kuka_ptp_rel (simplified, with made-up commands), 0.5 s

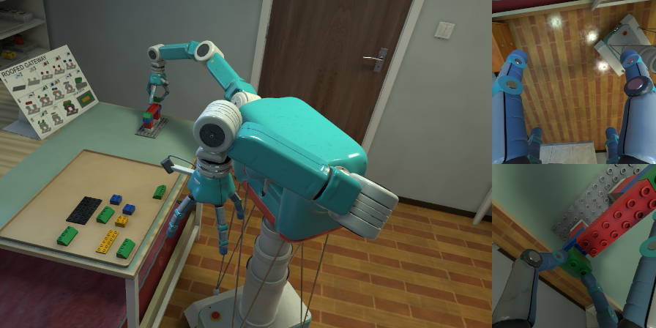R joints 25 108 -70 48 137 -72 -21, 194 -831 886, -1 1 -100, 80 -60 -1, 25, tips 0 -18 122, 101 0 104, 0 20 122, -99 0 106. L joints 122 72 -86 84 -60 108 -49, 451 315 1179, 0 0 -100, 1 -100 0, 126, tips 0 73 123, 73 0 123, 0 -73 123, -73 0 123. Torso joints 376. Base. Camera 709 817 1702, -45 -70 -55, -88 46 14

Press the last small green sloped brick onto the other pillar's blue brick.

R: PTP_REL {A1 -0.69, A2 -0.72, A3 -0.35, A4 0.46, A5 0.51, A6 1.72, A7 0.08}
R: GRIP(10.4)
L: PTP_REL {A1 -0.02, A2 0.08, A3 0.00, A4 0.05, A5 0.00, A6 -0.01, A7 -0.03}
